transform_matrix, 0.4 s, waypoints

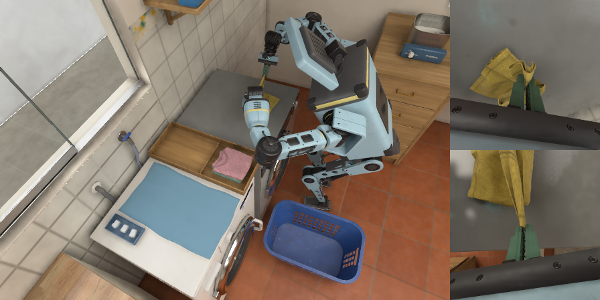R 483 -198 940, 12 37 -92, 99 1 13, 4. L 486 97 942, 14 -33 -93, 98 18 8, 5. Base. Camera 244 1070 2023, 24 -53 -82, -95 -28 -10
right matrix: -0.057 0.991 0.119 0.483 0.931 0.010 0.365 -0.198 0.361 0.132 -0.923 0.940; gripper: 0.004
left matrix: -0.145 0.980 0.138 0.486 0.926 0.184 -0.331 0.097 -0.349 0.079 -0.934 0.942; gripper: 0.005
base: 0.000 0.000 0.000

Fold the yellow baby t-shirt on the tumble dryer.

right matrix: -0.053 0.992 0.117 0.514 0.941 0.011 0.338 -0.205 0.334 0.128 -0.934 0.919; gripper: 0.000
left matrix: -0.145 0.980 0.136 0.518 0.937 0.180 -0.299 0.093 -0.318 0.084 -0.944 0.921; gripper: 0.003
